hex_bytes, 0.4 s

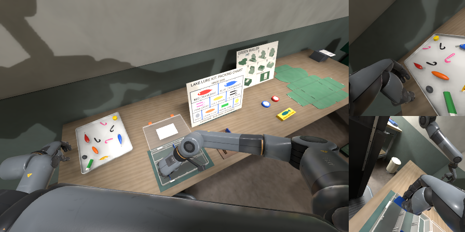R -29 637 127, -6 100 -4, -89 -7 -45, 0, tips 17 39 123, 24 53 125, 6 52 124, -14 42 56. L -545 631 218, -2 100 4, 40 4 -91, 34, tips 17 -21 123, 26 -72 124, 6 -72 124, -13 -40 66. Base. Head 6 54. Camera 728, 0 81 58, 100 0 0

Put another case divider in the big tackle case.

7F47FB84E7D481B7F2FFF800800800800800800800800800800800800800800800800800800A4D800800800800800800800800800800800800800800800800800
